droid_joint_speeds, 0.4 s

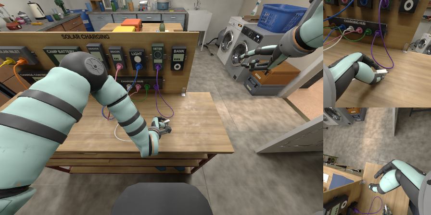R joints 102 97 -68 122 -114 90 -32, 494 -279 332, 71 53 -45, -1 -64 -77, 10, tips 13 23 104, 13 56 105, 6 36 62. L joints 111 16 -130 119 45 -95 -117, 450 -24 23, 43 -66 -62, -84 -54 0, 0, tips 13 -31 103, 15 -49 104, 5 -37 57. Torso joints 245. Base. Head 0 42. Camera 140 -2 507, 65 0 -76, 0 -100 0

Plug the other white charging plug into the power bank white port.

[0.00, 0.00, 0.00, 0.00, 0.00, -0.01, 0.00, 0.87, 0.000, 0.000, 0.000, 0.000, 0.000, 0.000, 0.000, 0.000, 0.000, 0.35, 0.34, 0.03, 0.55, 0.11, -0.08, 0.04, 1.00, 0.000, 0.000, 0.000, 0.000, 0.000, 0.000, 0.000, 0.000, -0.004, 0.000, 0.000, 0.000, 0.000, 0.00, 0.00]
